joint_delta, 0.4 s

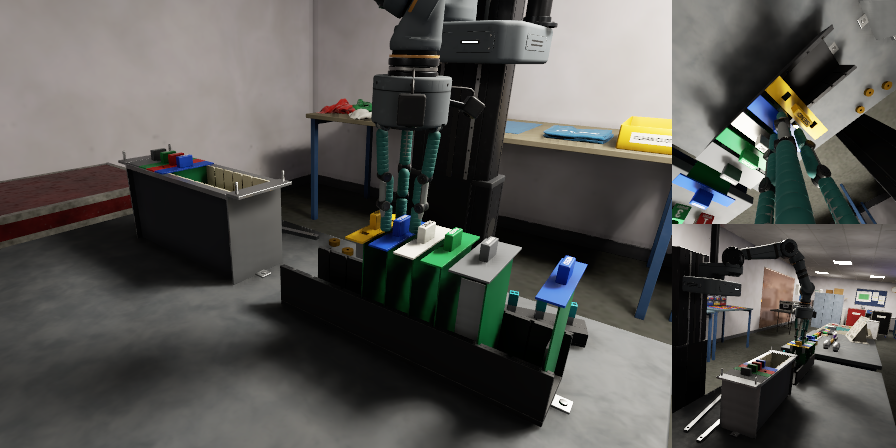R joints 14 -49 65 89 -8 31 27, 548 192 191, 0 -1 -100, 0 -100 1, 32. Torso joints 971. Base. Camera 1069 476 408, -74 -57 -36, -62 79 2

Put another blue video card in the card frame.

R500500500500500501500469 B500500500
